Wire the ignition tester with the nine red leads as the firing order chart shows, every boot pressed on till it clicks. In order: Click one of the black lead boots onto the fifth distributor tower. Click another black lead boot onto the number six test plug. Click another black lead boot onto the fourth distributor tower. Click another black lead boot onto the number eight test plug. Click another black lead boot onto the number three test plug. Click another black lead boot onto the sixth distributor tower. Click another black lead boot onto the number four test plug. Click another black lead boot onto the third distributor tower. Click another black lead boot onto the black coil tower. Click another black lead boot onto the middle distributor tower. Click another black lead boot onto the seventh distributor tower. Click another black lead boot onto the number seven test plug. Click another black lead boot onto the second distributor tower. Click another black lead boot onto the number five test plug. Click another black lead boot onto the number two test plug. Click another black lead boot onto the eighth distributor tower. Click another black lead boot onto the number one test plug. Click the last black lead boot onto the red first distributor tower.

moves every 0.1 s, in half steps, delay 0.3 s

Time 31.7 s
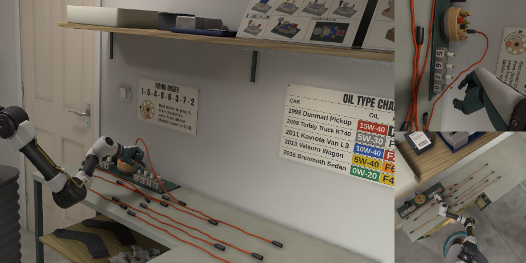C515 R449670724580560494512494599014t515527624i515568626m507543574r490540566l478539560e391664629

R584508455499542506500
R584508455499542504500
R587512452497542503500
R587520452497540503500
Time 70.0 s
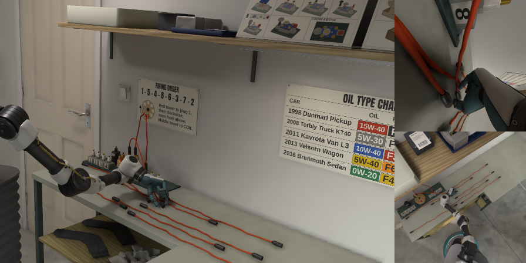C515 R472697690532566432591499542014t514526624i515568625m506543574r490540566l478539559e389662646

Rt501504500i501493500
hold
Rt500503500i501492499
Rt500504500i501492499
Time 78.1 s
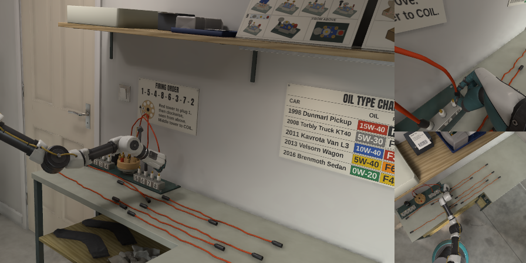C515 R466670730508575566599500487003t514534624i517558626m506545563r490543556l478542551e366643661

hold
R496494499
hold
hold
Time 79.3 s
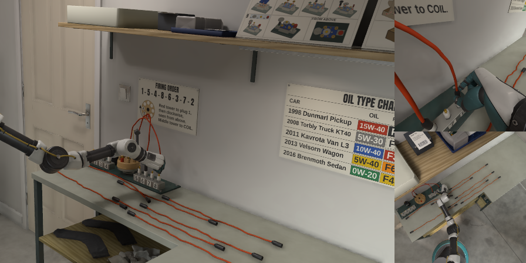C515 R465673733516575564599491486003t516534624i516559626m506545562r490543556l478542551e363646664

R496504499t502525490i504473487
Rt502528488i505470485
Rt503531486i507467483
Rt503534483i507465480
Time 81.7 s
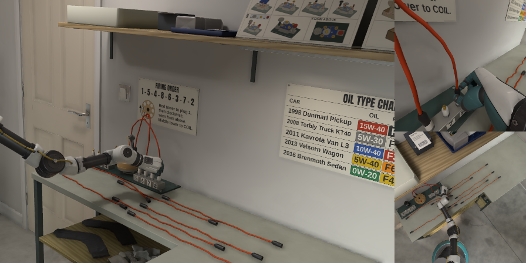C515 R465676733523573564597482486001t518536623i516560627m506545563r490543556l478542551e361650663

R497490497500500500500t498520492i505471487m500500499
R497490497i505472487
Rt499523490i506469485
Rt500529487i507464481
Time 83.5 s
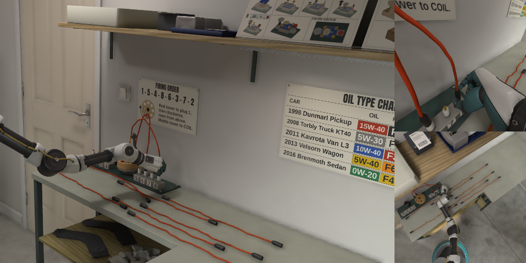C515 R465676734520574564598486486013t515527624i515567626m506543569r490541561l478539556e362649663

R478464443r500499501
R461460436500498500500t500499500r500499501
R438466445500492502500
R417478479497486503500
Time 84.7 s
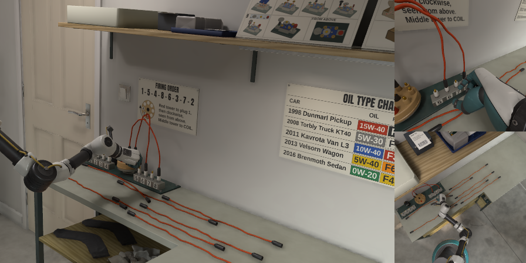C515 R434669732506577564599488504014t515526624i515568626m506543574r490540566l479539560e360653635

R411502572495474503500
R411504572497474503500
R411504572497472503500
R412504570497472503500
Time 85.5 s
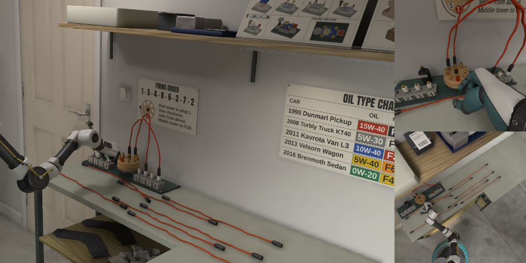C515 R399672760481580558592493539014t515526624i515568626m506543574r490540566l479539560e343667661

R411504574497478503500
R413508573497480503500
R413512575498482501500
R424524571498484501500
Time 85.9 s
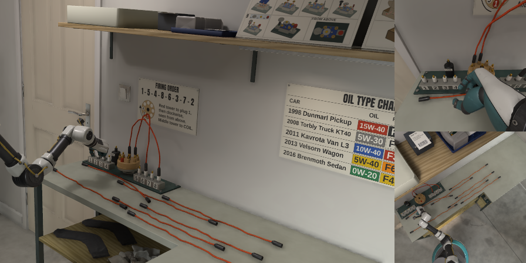C515 R382673775470580551584497554014t515526624i515568626m506543574r490540566l479539560e333668676

R441544568498484501500
R466552553
R488544532500494500500
R499528512
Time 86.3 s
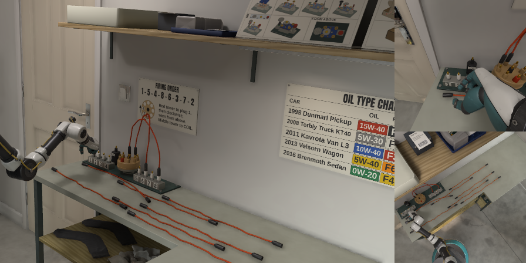C515 R365676789463581545576499565014t515526624i515568626m506543574r490540566l479539560e321666689

R501512502
hold
hold
hold
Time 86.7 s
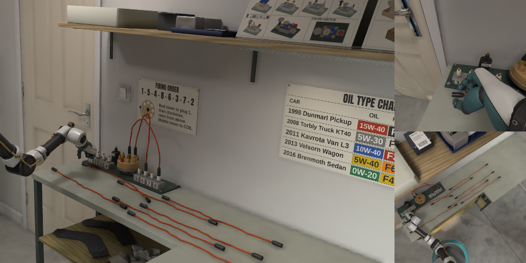C515 R361686797460581542573500569014t515526624i515568626m506543574r490540566l479539560e319663693

R500500502
R501504502
R504510507
R506514510500502500500
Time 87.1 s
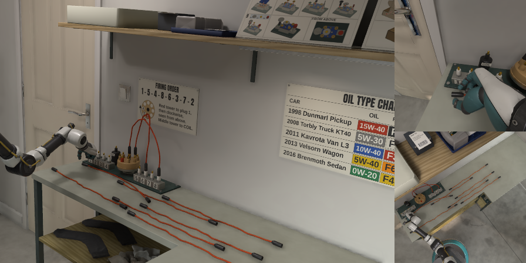C515 R361686797460581543573500569014t515526624i515568626m506543574r490540566l479539560e319663693

R504520509
R503524505
R500524502
R500524500
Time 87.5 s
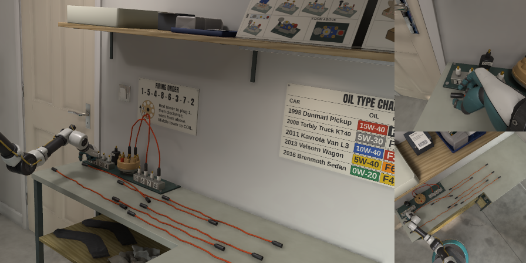C515 R363689799460581543573500568014t515526624i515568626m506543574r490540566l479539560e320662694

R498518500
R497512497
R495502495
R492500490
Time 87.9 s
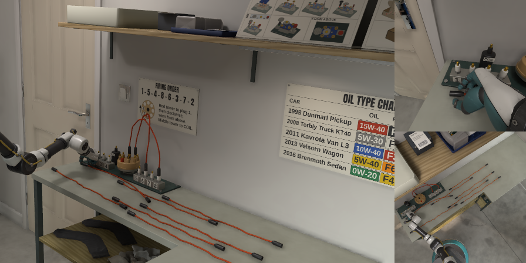C515 R363695799460581543573500568014t515526624i515568626m506543574r490540566l479539560e320662695

R486496482
R481498477
R480498472
R480496472i500499499
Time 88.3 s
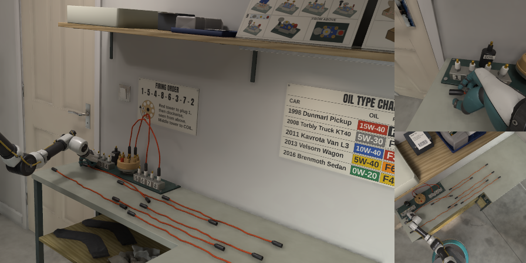C515 R362696798460581543573500568015t515526624i515568626m506543574r490540566l479539560e320663694

R483496477
R489496487
R497496497
R502498507500498500500
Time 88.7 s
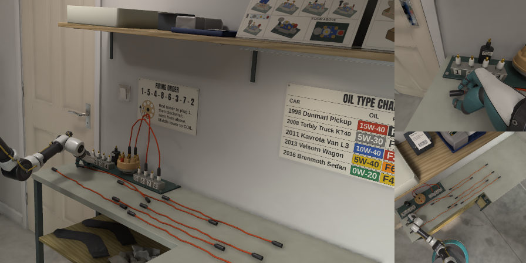C515 R359696793460581543573500568014t515526624i515567625m506543574r490540566l479539560e317667689

R504498509500492500500
R504496507500484500500
R503494505500476500500
R503494505500472500500
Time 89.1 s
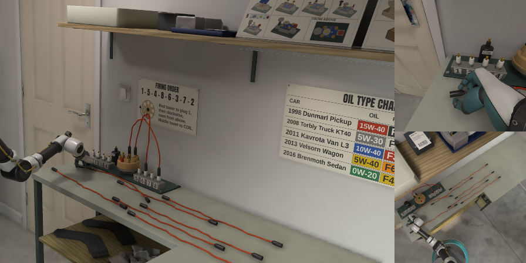C515 R359696793460581543573500569014t515526624i515567625m506544574r490540566l479539560e316668688

R503496505500474500500
R503496505500478500500
R501494504500486500500
R498496500
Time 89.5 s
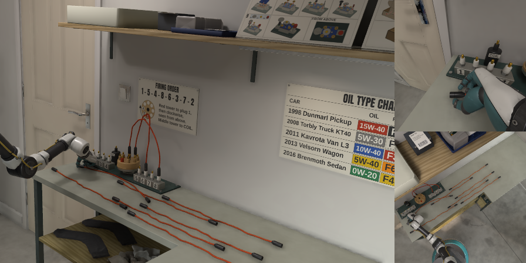C515 R359696794453581535561500580014t515526624i515567625m506544574r490540566l479539560e322664690

hold
hold
hold
R498496500500494500500
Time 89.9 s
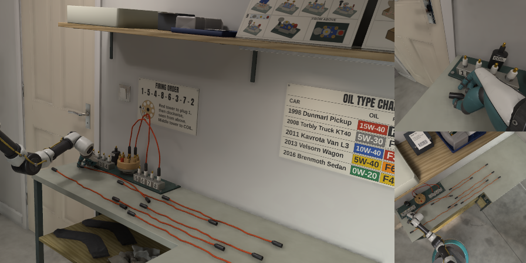C515 R360696795450581531554501584014t515526624i515567625m506544574r490540566l479539560e326661692

R498496500500486498500
R500498500502476499500
R500500500502472499500
R500500498500478500500
R499502498500486500500
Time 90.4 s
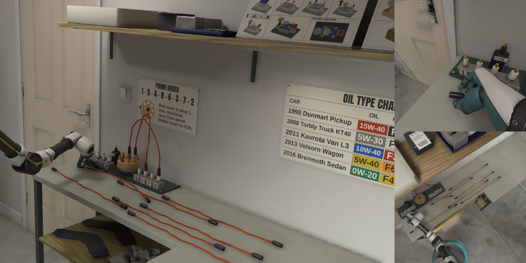C515 R360696795449581529550500586014t515526624i515567625m506544574r490540566l479539560e327660693

hold
hold
hold
Rt499504500i500497500
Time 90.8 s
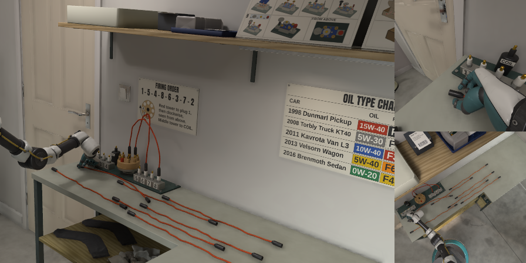C515 R360697794446581522537500593014t516526624i515567625m506544574r490540566l479539560e331656696

hold
hold
Rt499504500i500497500
Rt499504500
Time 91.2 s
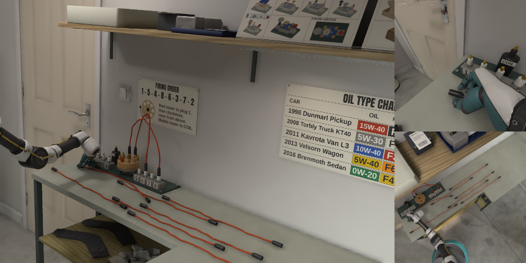C515 R360697794445581521536500593012t516528624i515566625m506544574r490540566l479539560e332655696

Rt499504500i500497501
Rt499505500i500497501
Rt498505500i500496500
Rt499501500i501493500
Rt499506498i501493498l500500499
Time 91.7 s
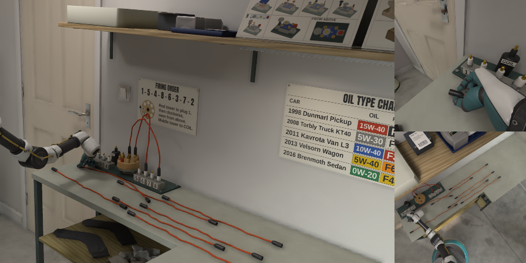C515 R360697794445581521536500593007t516531625i516562625m506544574r490540566l479539560e332655696

Rt500513495i502487495m500500497r500500497l500500498
Rt501519493i503483493l501500497
Ri503484494m500500497r500500497
R498492500m500500497r500500497l501501497
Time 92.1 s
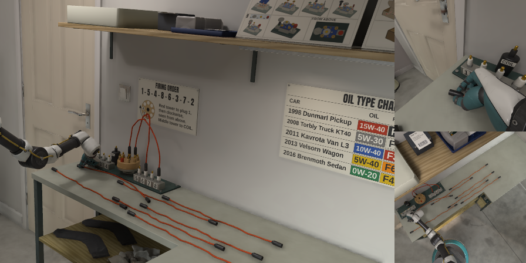C515 R360697794445581522536500593004t516532625i516559626m506544574r490540566l479539560e332655696

R498486500m500500497r500500497
R496480499t500515495i501486495m500500497r500500497l500500498
R496478499t500510497i500491497m500500497r500500497l500500498
R496484499t501508498i501492498m500500497l500500498
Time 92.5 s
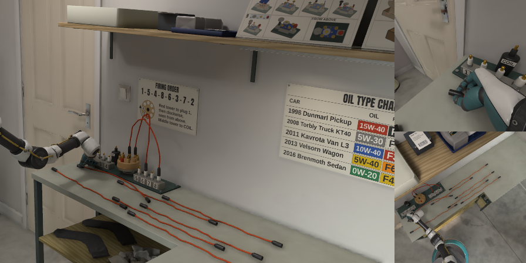C515 R360697794445581521536500593002t516534624i517559626m506544570r490540562l479539556e332655696

Rm500500497r500501498l500501498
R498494500
Rm500501498l500501499
Ri501492497r499501499l500501499
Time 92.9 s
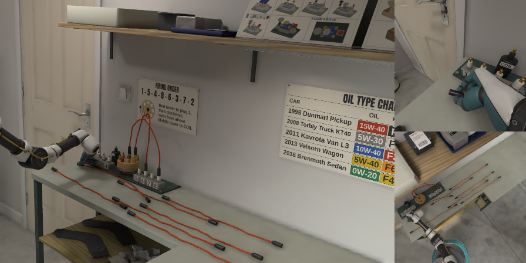C515 R360694794445581522536500593003t516534624i516560626m507544566r490540559l479539553e332656695

hold
Rt501511497i501490497r499501499
R496488499499498496500t501516495i502485495r500501500
R496478499501496490500t502518494i503483494
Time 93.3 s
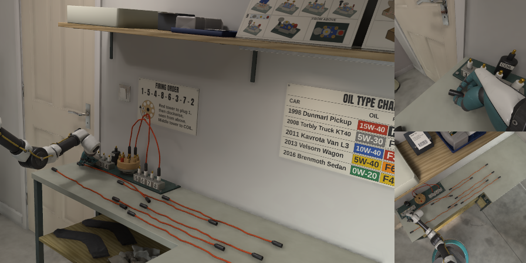C515 R360694794445581522536500593004t516533624i516559626m507545564r490541557l479541552e332656696

R494464499502492478500i503482493r500501499l500501500
R494460499502488469500
R492458498501486463500m500500499
R494460499502486461500t501518494
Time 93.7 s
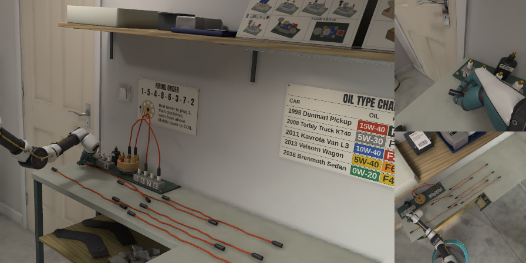C515 R360692794447582521535499594003t516534624i516559626m507545563r490542557l478541552e331656696

R494462499502486461500
R497464497500486461500t501520493i503481492
R497468495500486461500t501518494i503483494
R497470495502486459500l500500499
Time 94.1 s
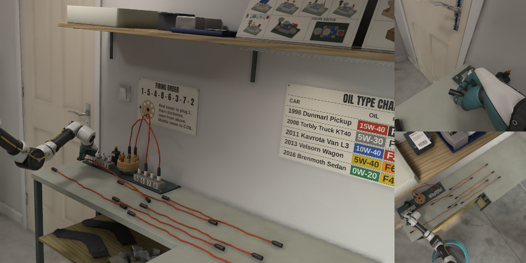C515 R360686794466592518526491596003t516534624i516559626m507545563r490543556l478542551e327657697

R498470493502484459500
R500470494500484459500
R500472494500486461500
R500476492502486461500
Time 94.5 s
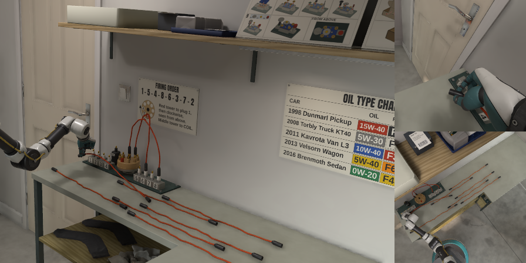C515 R361680793490598517513485598003t516534624i516559626m507545563r490543556l478542551e322658698

R501478490502486461500
R503478488502486461500
R504476491502486461500
R507478489500486461500
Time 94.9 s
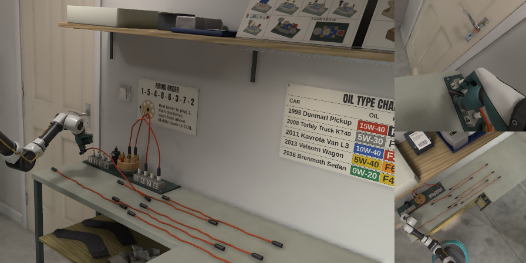C515 R362675792515597518499482598003t516535624i516559626m507545563r490543556l478542550e317660698

R507478489500484459500
R508480492502484459500
R512482493502486461500
R516482496502486461500
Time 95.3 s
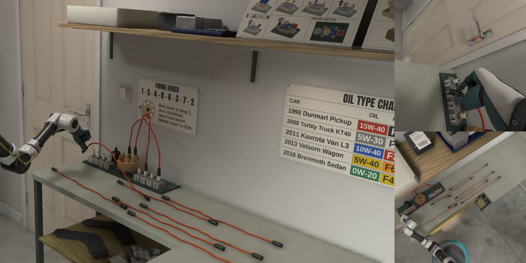C515 R365671790538590521484484597003t516535624i516559626m507545563r490543556l478542550e312662697

R518486503500486461500
R520492509502486459500
R524500519502486459500
R529508524501486463500
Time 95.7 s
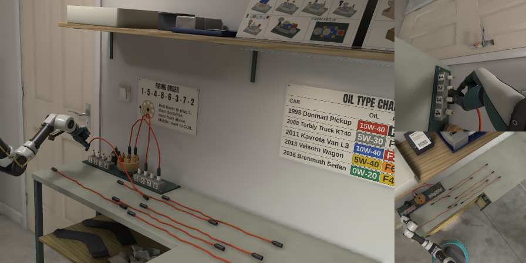C515 R368667789559576527471489595003t516535624i516559626m507545563r490543556l478542550e309664695

R543514532501490473500
R555516535
R551512527t502519493i504480492
R537508518t502522491i504477490
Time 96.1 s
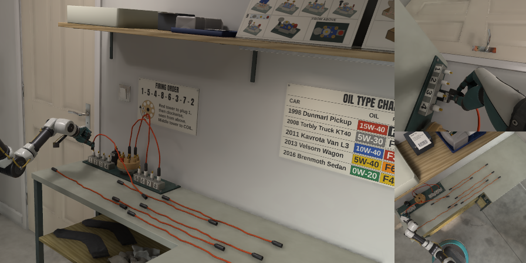C515 R374667793574559534460498592003t516535624i516559626m507545563r490543556l478542550e309665695

R520504511t502521492i503478490
R509500504t501517494i500482492
Ri499482493
R500496500t502517494
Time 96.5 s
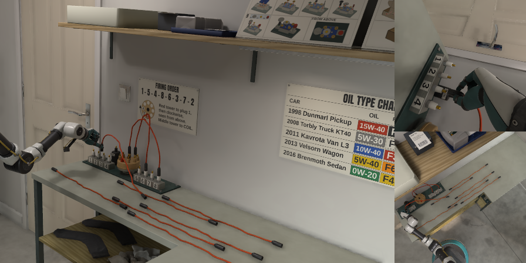C515 R384670799576554535458500591002t517535624i519559626m507545563r490543556l478542550e316661697

hold
R498496500
hold
hold
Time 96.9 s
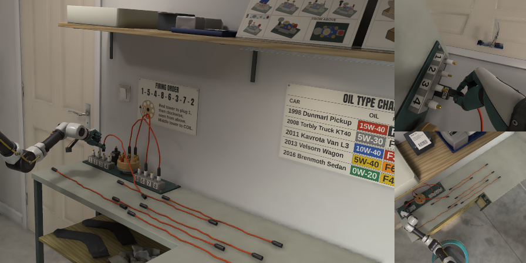C515 R386671800576554536458500591003t517535624i517559626m507545563r490543556l478542550e318660698

hold
hold
R496502499498500493500
R496508499495498486500
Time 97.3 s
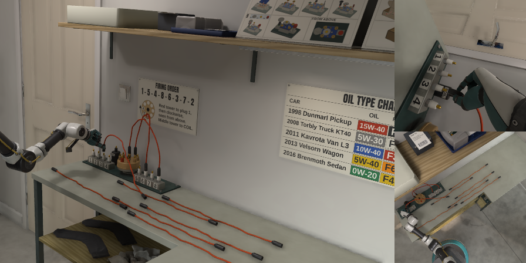C515 R386671800576554536458500591003t518535624i516559626m507545562r490543556l478542550e318660698

R497512497499498489500
R499512496505500497500
R500512494510502502500
R500510494511500505500
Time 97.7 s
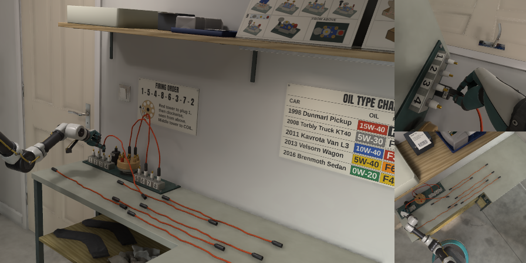C515 R385672800578552535458503591003t518535624i516559626m507545562r490543556l478542550e317661698

R499508496t501519493i503480492
Rt502522491i504477490
Rt502526490i505473488
Rt503529488i506471486
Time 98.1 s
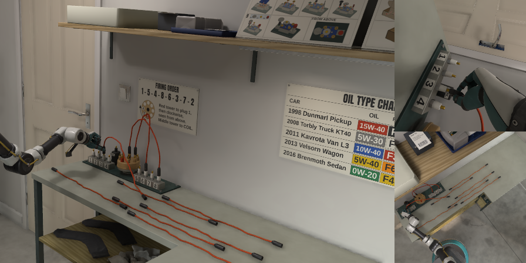C515 R386674799578550538458498591002t517535624i516559626m507545562r490543556l478542550e317663695

Rt503532485i507468483
Rt504535483i508465481
hold
hold
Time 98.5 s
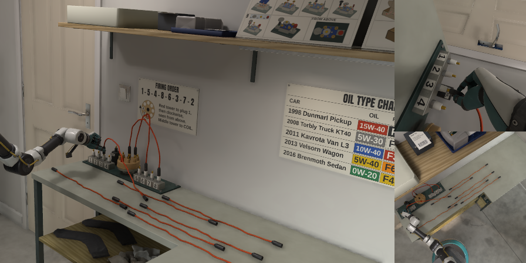C515 R386674799578550539457496590002t517535624i516559626m507545562r490543556l478542550e317663695

R499510496505500503500
R500516494511500507500
R500520494515500508500
R500524494515500508500
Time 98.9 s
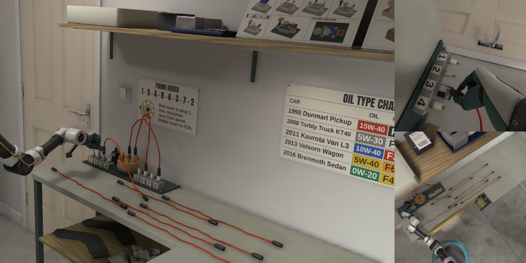C515 R386674799578550539457497590002t517535624i516559626m507545562r490543556l478542550e317663695

R500528494511500507500
R499532496505500505500
hold
hold
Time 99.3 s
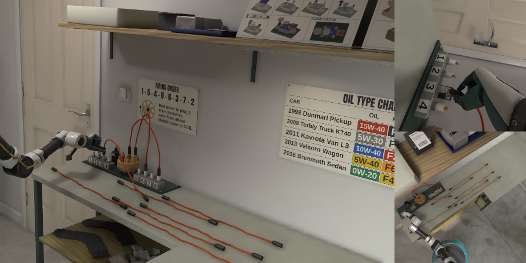C515 R386675798576549543458486590001t516536624i516559626m507545562r490543556l478542550e317665692

R501524496t506533483
hold
hold
hold
